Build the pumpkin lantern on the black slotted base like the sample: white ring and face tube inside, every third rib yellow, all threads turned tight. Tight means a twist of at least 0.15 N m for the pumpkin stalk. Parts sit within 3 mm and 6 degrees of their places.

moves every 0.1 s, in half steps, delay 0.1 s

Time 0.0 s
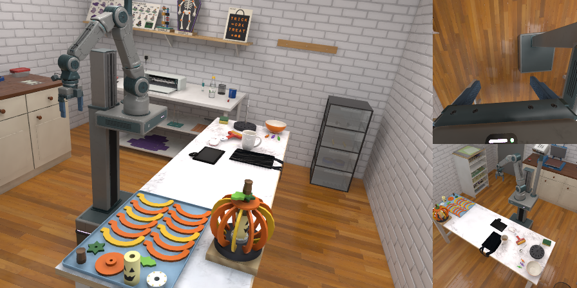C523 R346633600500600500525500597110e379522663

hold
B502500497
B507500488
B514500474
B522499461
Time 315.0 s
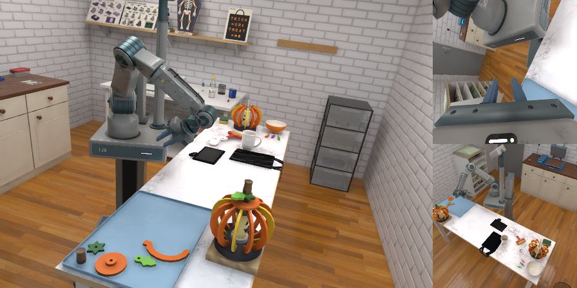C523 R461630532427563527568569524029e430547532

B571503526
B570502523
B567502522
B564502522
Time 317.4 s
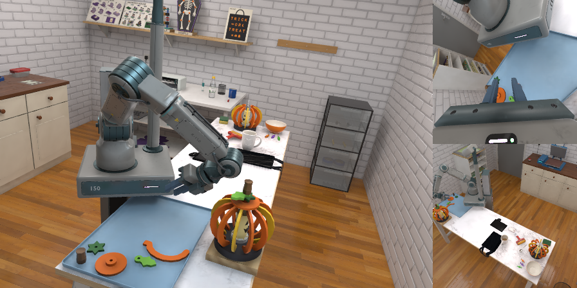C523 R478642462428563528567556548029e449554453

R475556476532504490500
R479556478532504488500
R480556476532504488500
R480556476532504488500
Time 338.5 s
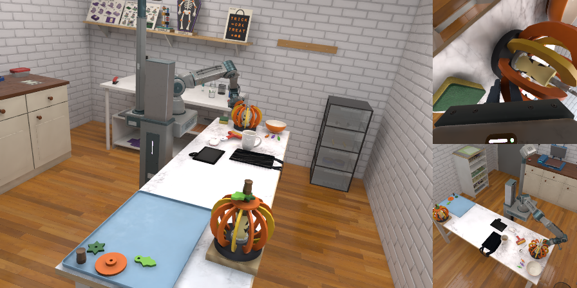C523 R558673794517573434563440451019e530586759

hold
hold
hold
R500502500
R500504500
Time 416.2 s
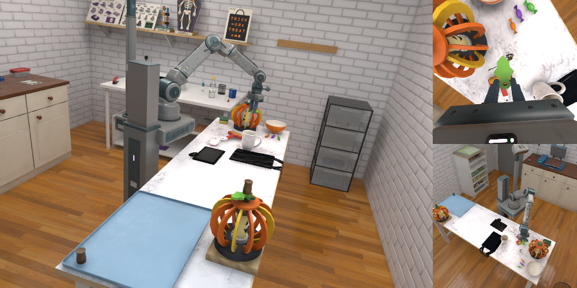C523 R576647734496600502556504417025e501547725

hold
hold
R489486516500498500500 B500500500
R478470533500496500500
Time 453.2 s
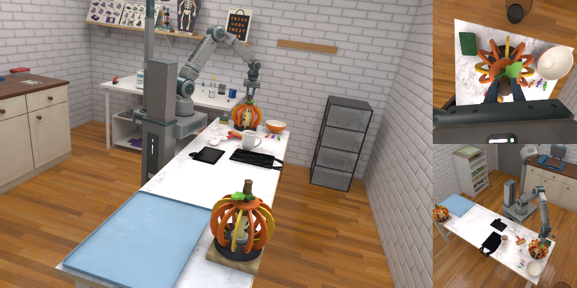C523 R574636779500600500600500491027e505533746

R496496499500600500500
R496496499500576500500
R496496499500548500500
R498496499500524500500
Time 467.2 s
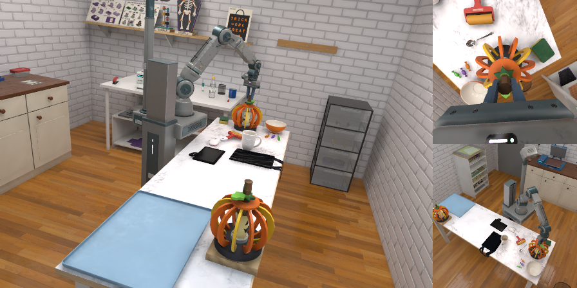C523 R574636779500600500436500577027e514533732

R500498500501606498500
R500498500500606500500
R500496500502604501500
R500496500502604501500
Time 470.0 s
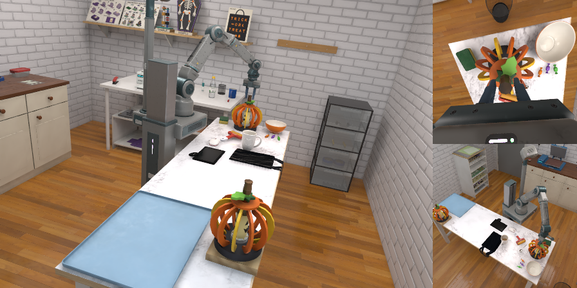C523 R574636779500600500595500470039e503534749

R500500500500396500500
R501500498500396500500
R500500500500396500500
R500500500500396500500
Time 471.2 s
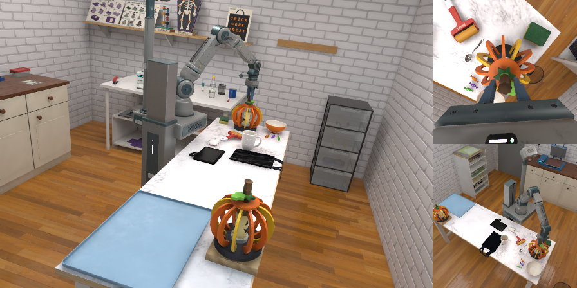C523 R574636779501600500454500589039e512533735

R500500500500396500500
R500500500499396502500
R500500500498396501500
R500500500500396500500
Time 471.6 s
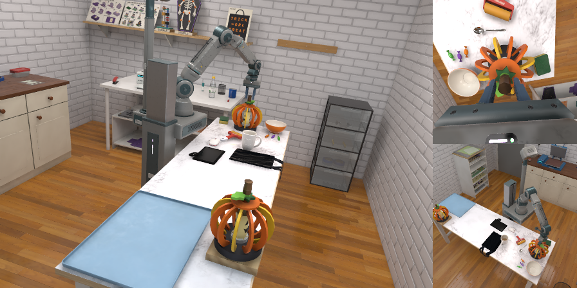C523 R574636779500600500405500531039e515534729

R498500499500396500500
R499500498500396500500
R500500500500396500500
R500500500500396500500e522510473
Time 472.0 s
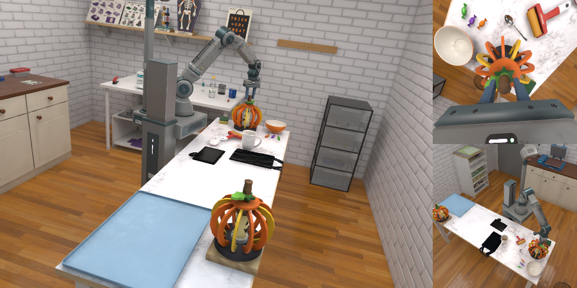C523 R574636779500600500411500455039e519535725

R500500500498396499500
R502500499498396499500
R500500500500400500500
R500500500500424500500
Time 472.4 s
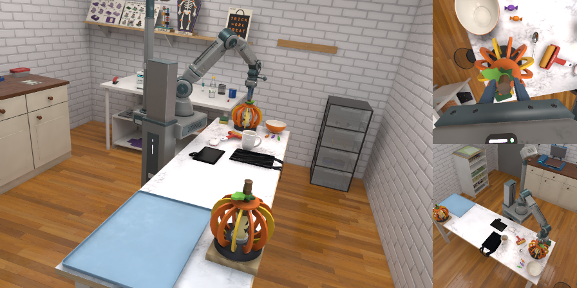C523 R574636779500600499468500405039e523537720

R500502500500452500500
R502500501500478500500
R500500500
R498500499500500500500
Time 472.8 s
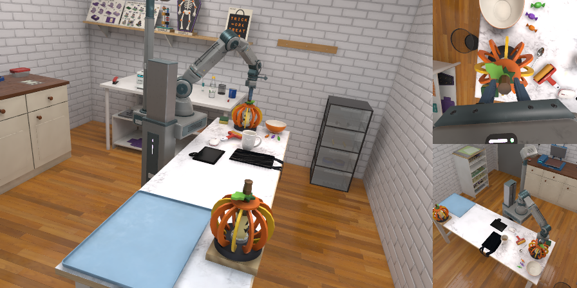C523 R574636779501600500499500400039e525538717

R500500500500500500462
hold
hold
hold
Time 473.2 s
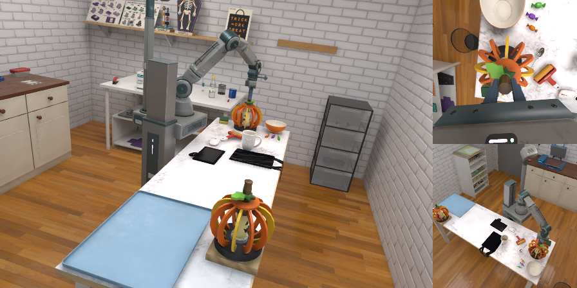C523 R574636779501600500499500400027e525538717

R501500498500506500500
R501500498500530500500
R501500498500560500500
R501498498500584500500
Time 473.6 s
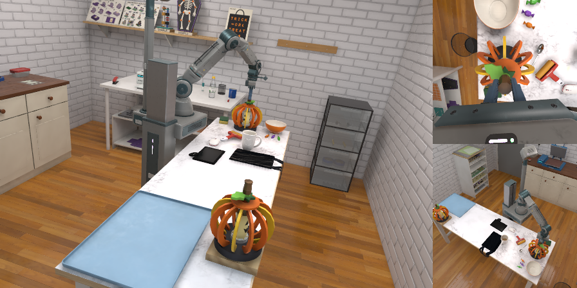C523 R574636779500600500484500401027e525538718

R500498500502598501500
R500498500502604501500
R500498500501604498500e484492518
R500498500501604498500
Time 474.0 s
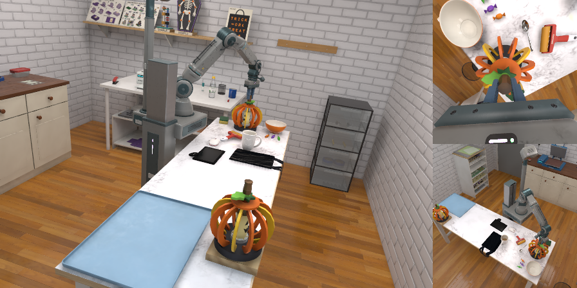C523 R574636779500600500422500437027e521536723

R500498500501604498500
R500498500501604498500
R500498500501604498500
R500498500501604498500
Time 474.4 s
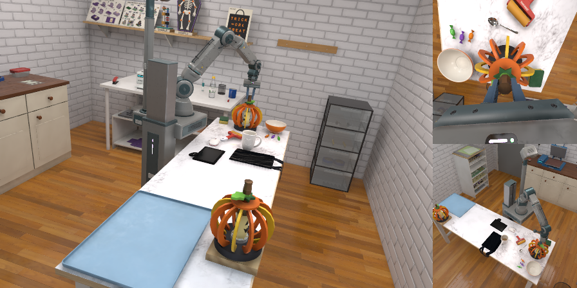C523 R574636779500600500401500510027e517534727

R500498500501604498500
R500498500501604498500
R500496500501604498500
R500496500501604498500
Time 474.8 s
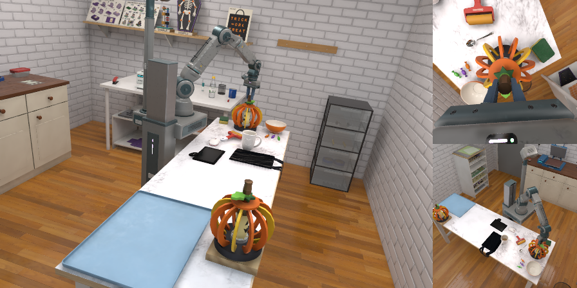C523 R574636779500600500437500577027e514533732

R500496500500606500500
R500496500502606501500
R500496500501604498500
R500496500501604498500
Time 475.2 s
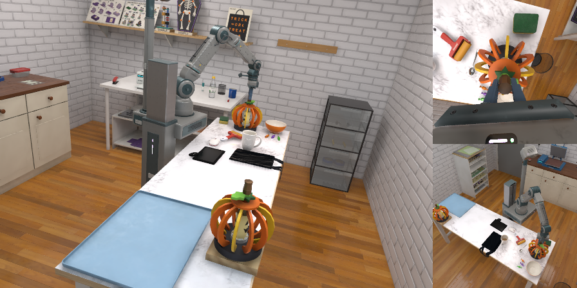C523 R574636779500600500510500599027e511533737

R500496500502604501500
R500496500502604501500e490500514
R500496500502604501500
R500496500500604500500
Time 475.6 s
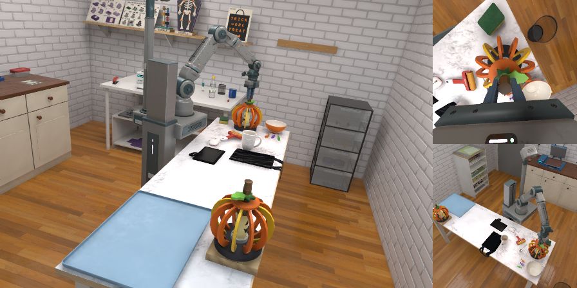C523 R574636779500600500577500564027e508533742

R500496500501604498500
R500496500501604498500
R500496500500604500500
R499496502500604500500
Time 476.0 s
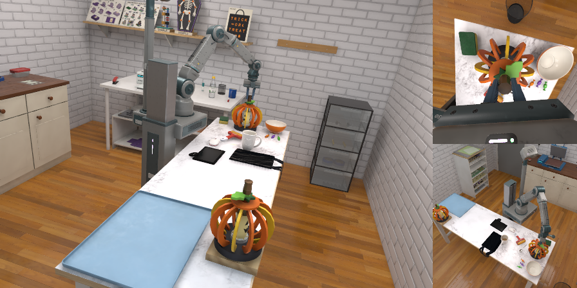C523 R574637779500600500600500491027e505534746

R499496502500600500500
R499496502500576500500
R500496500500548500500
R500496500500524500500
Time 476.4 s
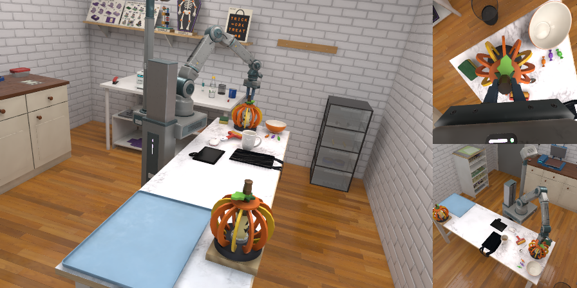C523 R574637779500600500574500433027e502535751

hold
hold
R500496500500500500511
hold
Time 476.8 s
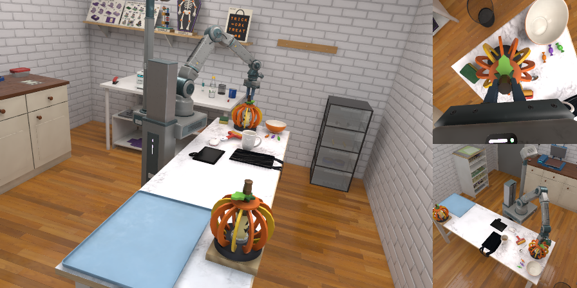C523 R574637779500600500570500428028e502535752

hold
R500500500500498500500
R500500500500494500500
R499500498500470500500
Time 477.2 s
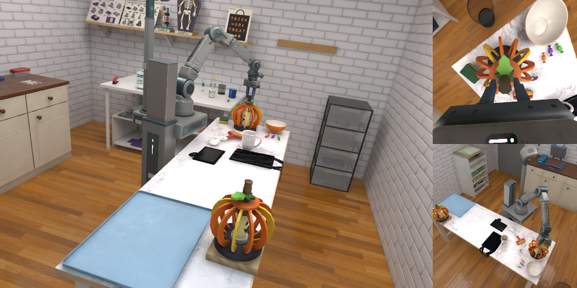C523 R574636779500600500570500429038e502535752

R499500498500440500500
R500500500500416500500
R500500500500404500500e516494471
R500500500500398500500
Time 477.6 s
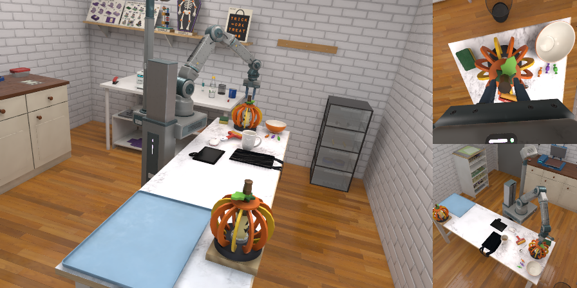C523 R574636779500600500595500470038e503534749

R501500498500396500500
R500500500498396499500
R500500500498396499500
R500500500500396500500
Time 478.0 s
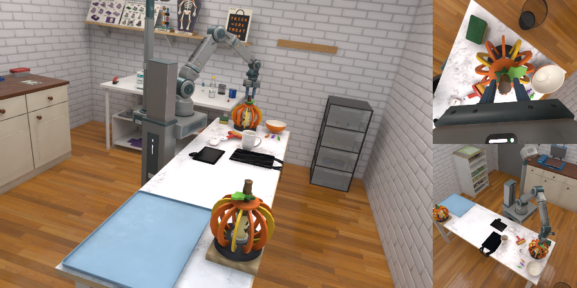C523 R574636779500600499589500546038e506533744

R501500498500396500500
R500500500500396500500
R500500500500396500500
R500500500500396500500
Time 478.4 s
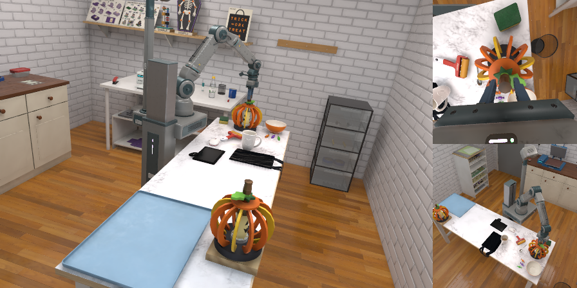C523 R574636779500600500531500595038e509533739

R501500498498396499500e518500474
R500500500498396499500
R500500500500402500500
R500500500500424500500
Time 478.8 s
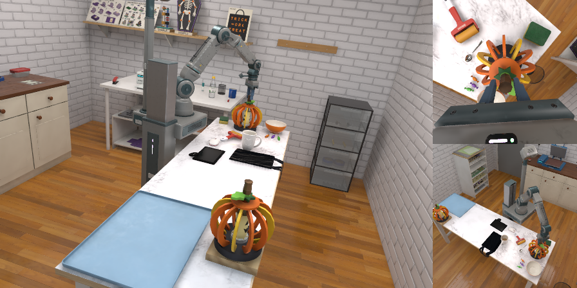C523 R574636779501600500455500589038e512533734

R498500499500452500500
R498500499499478502500
hold
R502500501500500500500
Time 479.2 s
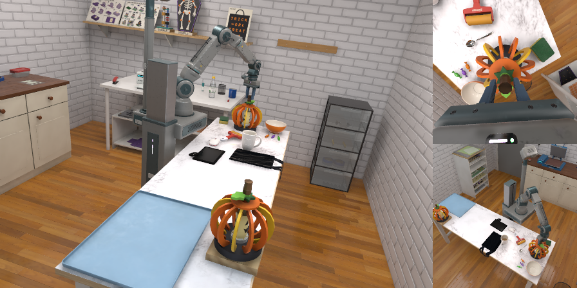C523 R574636779500600500430500571038e514533732

R500500500501500498462
hold
hold
hold
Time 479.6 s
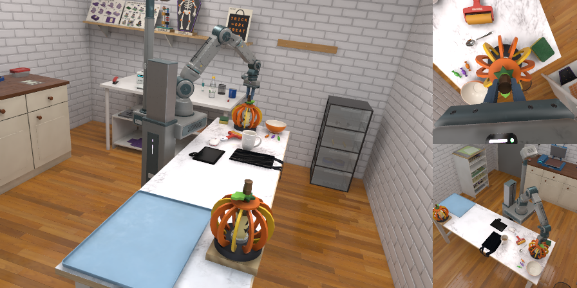C523 R574636779501600500430500571027e514533732

R501500498499506502500
R501500498499530502500
R501500498500558500500
R501500498500582500500
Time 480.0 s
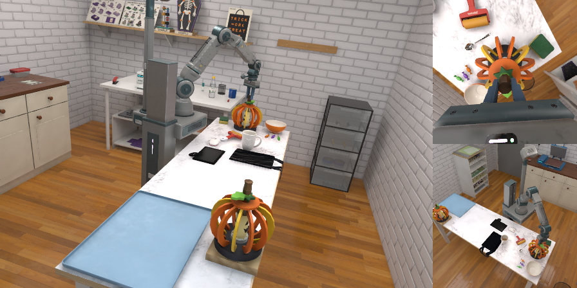C523 R574636779500600500441500581027e513533733

R501498498500596500500
R501498498500602500500
R501498498500604500500
R500498500502604501500
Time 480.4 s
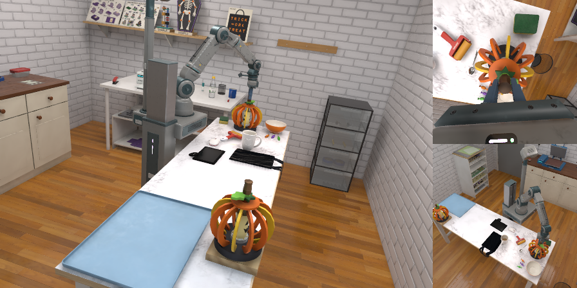C523 R574636779500600500508500600027e511533737

R500498500502604499500
R500498500501602498500
R501498498500598500500
R501498498502574501500e493500509
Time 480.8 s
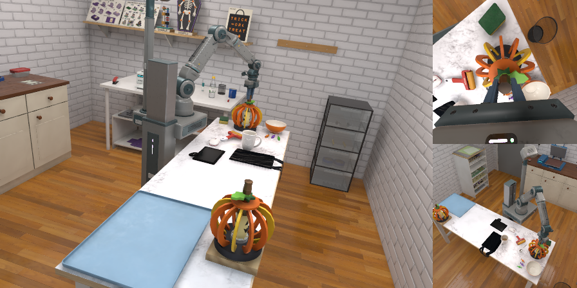C523 R574636779500600499575500566027e507533742

R501498498501546498500
R501498498501524498500
hold
hold
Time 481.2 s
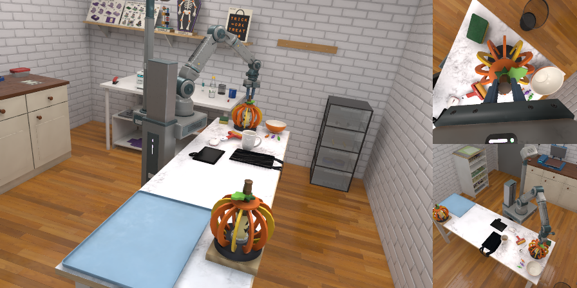C523 R574636779500600500592500539027e506533744

R500500500500514500500
R500500500500528500500
R500500500500530500500
R500500500500524500500
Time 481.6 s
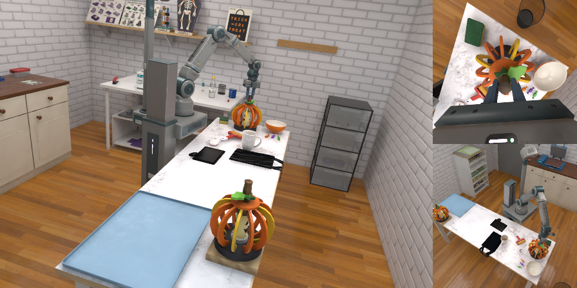C523 R574636779500600500596500527027e506533745

R500500500500514500500
hold
hold
R500502500500516500500
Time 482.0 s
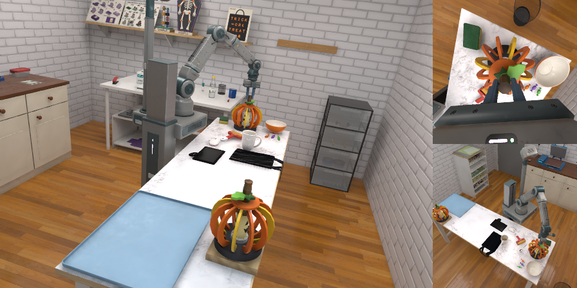C523 R574636779500600500598500519027e506533745

R500502500500530500500
R500502500500524500500
hold
hold
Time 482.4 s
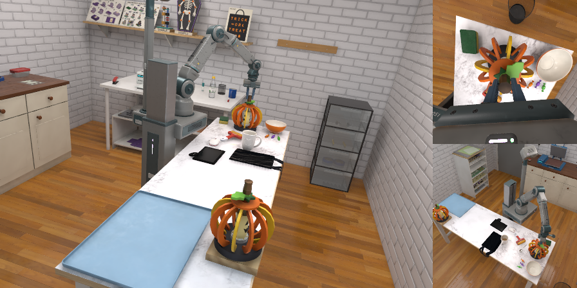C523 R574636779500600500600500505027e505534746

R500502500500502500514
hold
hold
R500500500
R500496500501500498497
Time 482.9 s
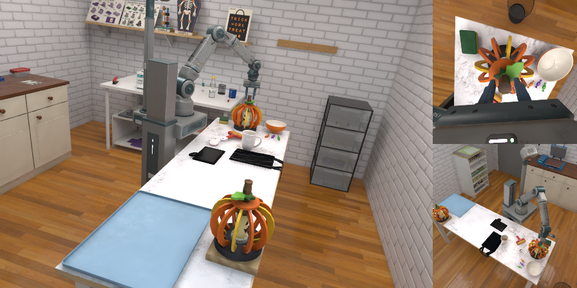C523 R574637779500600499600500504041e505534746

R500476500
R498452499
R500448494
R498458485
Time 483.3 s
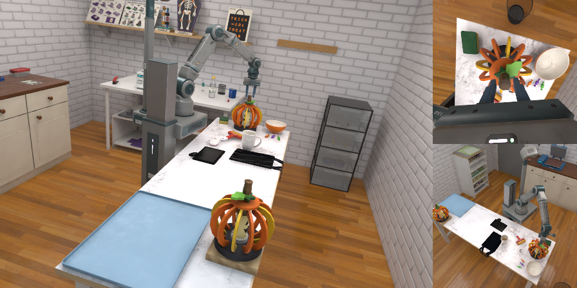C523 R574631779501600500600499504038e503532745

R492478462502506501500
R486498438504514501500
R479522421506520500500
R471542417509526498500
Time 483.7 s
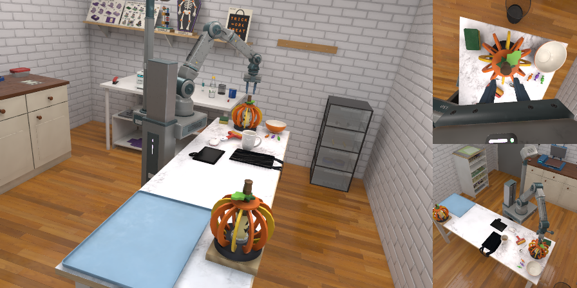C523 R572626771501600501600499499038e499528740

R466558422509528498500
R463566431509526498500
R466576443509526498500
R467584453509528498500
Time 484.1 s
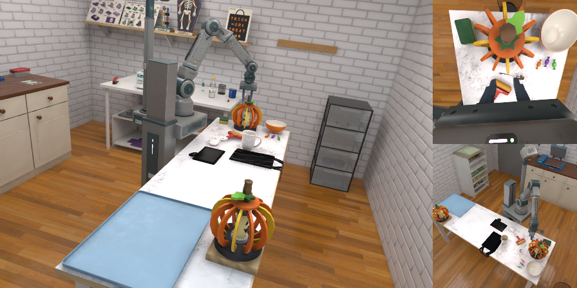C523 R566638755503600508598499480038e497525732

R473592472509528498500e538516496
R480598490507526498500e554526501
R490598507507524498500e564536508
R495592519507520498500e570542509
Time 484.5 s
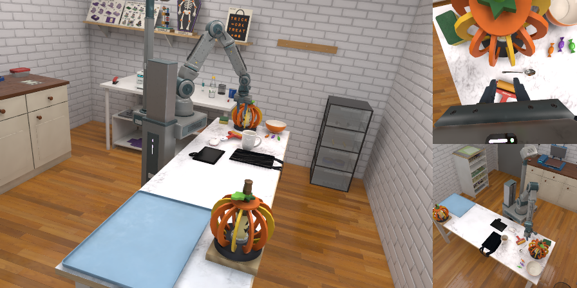C523 R560657748506599513592499460038e505528732

R502572523e560538509
R505550518
R504524509500500500500
R501506502
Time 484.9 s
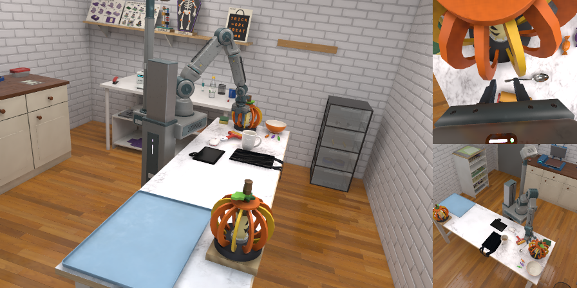C523 R559673752508599515588500452038e517536734

hold
hold
hold
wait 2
R506498508500496500500
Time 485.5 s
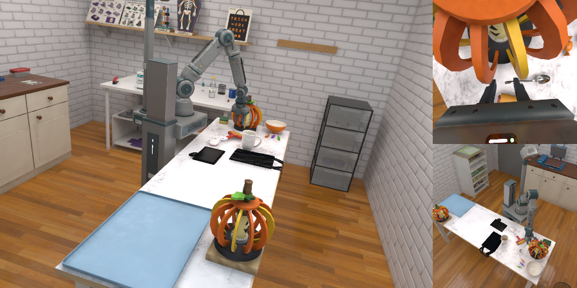C523 R560674752508599515588500452038e518537734

R513498514500492500500
R513498514
R507500510
hold
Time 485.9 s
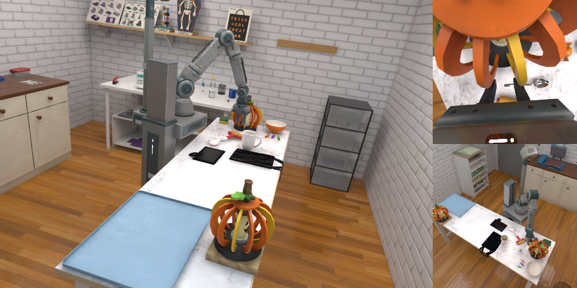C523 R562674754508599515589500455038e518537736

R501500502
hold
hold
hold
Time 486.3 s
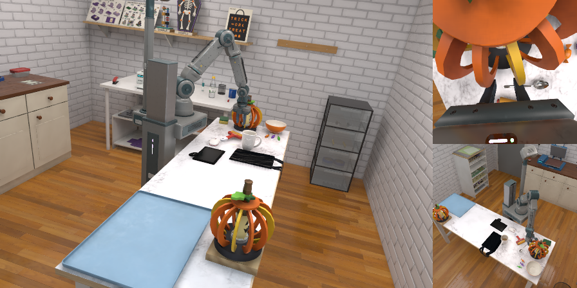C523 R562674755508599515589500455038e518538736

hold
R500500500
R498500499
hold
R499500498
hold
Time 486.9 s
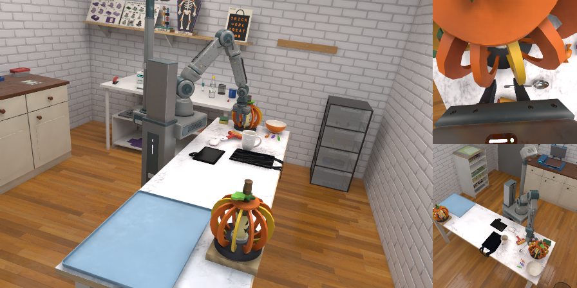C523 R562674755508599515589500455038e518537736

hold
R499500498
hold
hold
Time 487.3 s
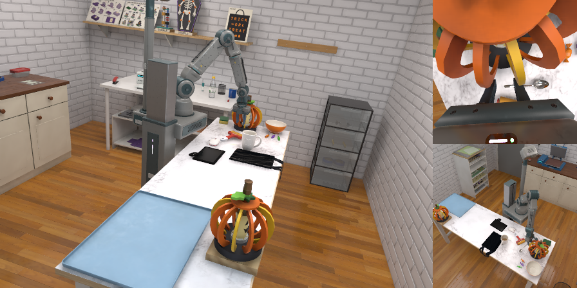C523 R562674755508599515589500455038e518537736

R501500498
hold
R499500498
hold
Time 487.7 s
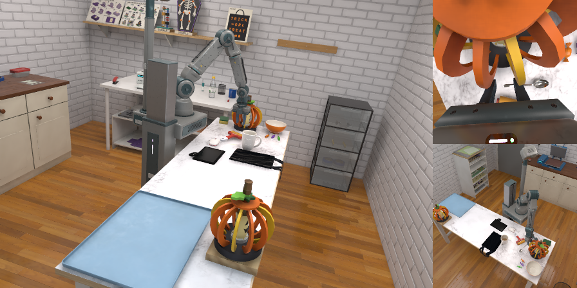C523 R562674754508599515589500455038e518537735

hold
R499500498
hold
hold
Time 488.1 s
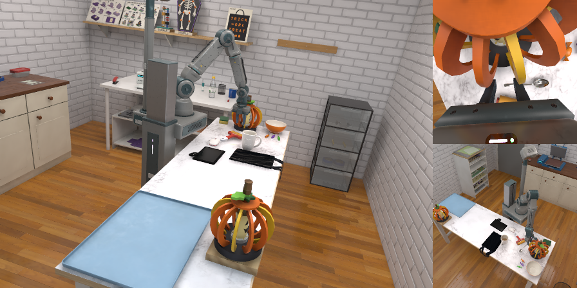C523 R561674754508599515589500455038e518537735

R498500499
R493500494500504500500
R491500489500506500500
R499492489500496500500
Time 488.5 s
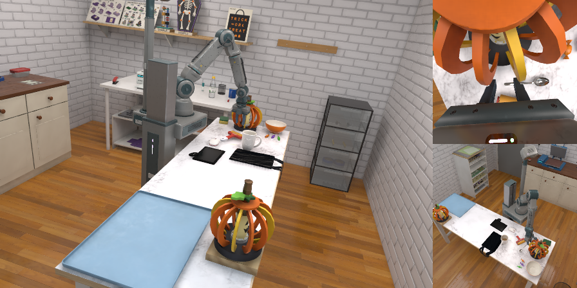C523 R560674753508599515588500453038e518537735

R511484489500480500500
R521482479500470500500
R525484472500466500500
R529488471500464500500
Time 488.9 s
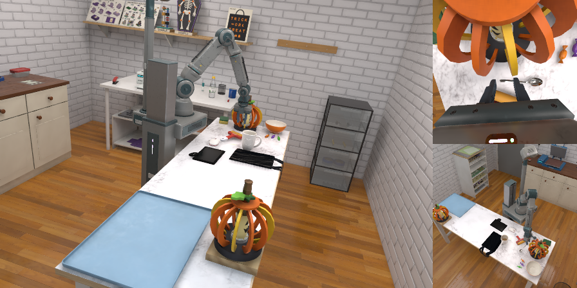C523 R563671749506599516595500467038e518536732

R532494474500464500500
R538498477500464500500
R540498482500464500500
R543500489500464500500
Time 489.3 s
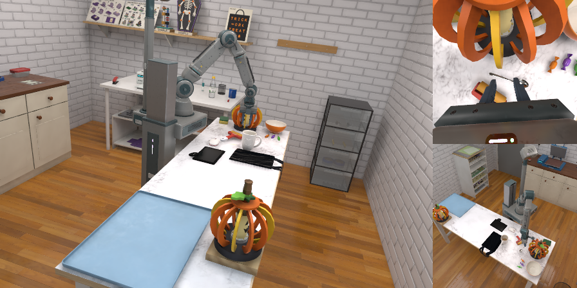C523 R571670744501598517600500494038e522537726

R543502495500464500500
R542502506500464500500
R540502513500464500500
R535504522500464500500e525526501
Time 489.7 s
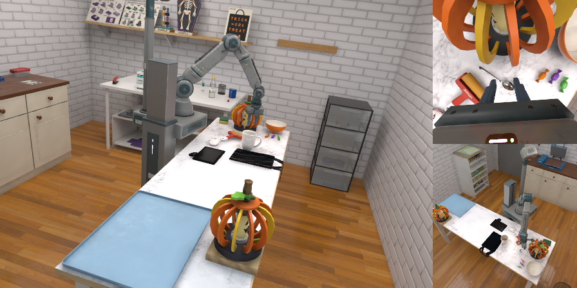C523 R580670744496598517598500522038e528542725

R532508528500466500500e524526503
R529508531501466498500e523526508
R526510532501468498500e521526512
R523514529500476500500e519528514
